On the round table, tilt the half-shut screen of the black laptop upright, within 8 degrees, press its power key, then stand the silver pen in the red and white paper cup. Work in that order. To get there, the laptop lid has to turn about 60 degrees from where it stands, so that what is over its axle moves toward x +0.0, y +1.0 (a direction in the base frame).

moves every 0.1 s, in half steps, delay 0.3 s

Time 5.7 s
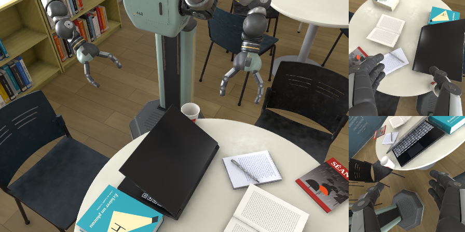C546 R431684490563568463425540447098t500440645i523556646m500556646r477556646e351607583 L553668438484585449406502534099t500560646i523444647m500444647r477444647e508575506

R532540478517520494500t500509500i500488500m500488500r500488500 L407512447528506480500t500492499i500510500m500510500r500510500e459542483
R532538478518520492500t500510500i500488500m500488500r500488500 L403518454526504478500t500491500i500505500m500505500r500505500e466542481
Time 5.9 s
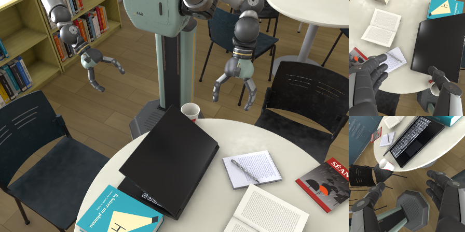C546 R434689488562569463423546456089t500442645i523550647m500550647r477550647e353608577 L545668431487591461407503538089t500557646i523451647m500451647r477451647e501579505

R532536478517520491500t500510500i500489500m500489500r500489500 L401524464524502478500t500490500i500503500m500503500r500503500
R533540479517522491500t500510499i500489500m500489500r500489500 L397530471519500477500t500494500i500501500m500501500r500501500
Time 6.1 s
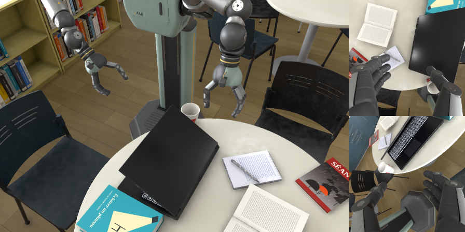C546 R438693485561570463421551465078t500447645i523542647m500542647r477542647e354611572 L536669425494596472409506540078t500553645i523457647m500457647r477457647e496583503

R531538479517520494500t500510499i500489500m500489500r500489500 L396534479515498476500t500495499i500506499m500506499r500506499
R531536479517520494500t500510500i500495500m500495500r500495500 L399538484512498476500t500500499i500501500m500501500r500501500
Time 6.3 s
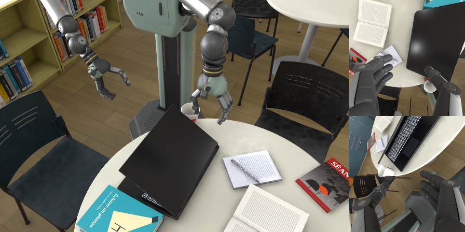C546 R441697482561570464421555474065t500452645i523535647m500535647r477535647e357613567 L525672420502598481410510542070t500548645i523461647m500461647r477461647e492587502

R533538479518520492500t500510500i500496500m500496500r500496500 L399542493509498476500t500498500
R534538482518520492500t500511500 L401544497506498476500t500497500
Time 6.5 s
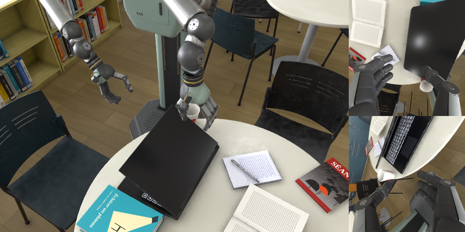C546 R445702479560571464421559485053t500458645i523529647m500529647r477529647e359616562 L514675417511599489411515543065t500544645i523461647m500461647r477461647e488592500

R534538482518520492500t500505500i500499500m500499500r500499500 L398546503504500473500
R532538481517520494500t500507498i500495499m500495499r500495499 L403548507499502472500
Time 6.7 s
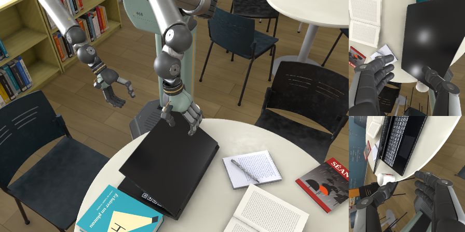C546 R448706477559572464422562495044t500463645i523525647m500525647r477525647e361619557 L503680415520598493412521543062t500543645i523463647m500463647r477463647e485597498

R534536482515520493500t500501500i500499500m500499500r500499500 L401552511496502472500
R534534482515518493500t500504500 L406550512494502472500t500499500
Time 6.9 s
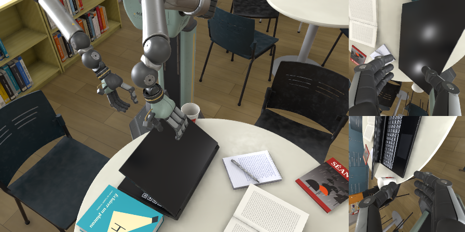C546 R452711475559573465423564505037t500469645i523524647m500524647r477524647e364622553 L492685415530595496415529543061t500542645i523463647m500463647r477463647e482603497

R532536484518518492500t500504501 L413548513492504473500
R529534484517518494500t500506498i500497499m500497499r500497499 L425544515492506476500
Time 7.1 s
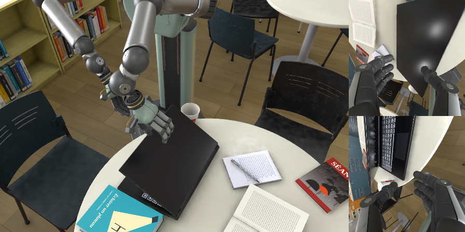C546 R455715472558574465426565515033t500471644i523522646m500522646r477522646e367626549 L481690416541591495419538544061t500541645i523462647m500462647r477462647e478609496

R524524490513514495500t500515495i500492498m500492498r500492498 L447532513494506480500
R517514494508508497500t500501500i500501500m500501500r500501500 L468520511495504487500
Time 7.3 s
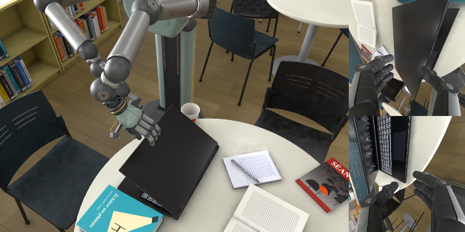C546 R459719470558574466429566524032t500472645i523522646m500522646r477522646e370630545 L471696417550586493424548544060t500540645i523462647m500462647r477462647e476617495

Rt500497502i500504501m500504501r500504501 L485508507
R503502503500502500500
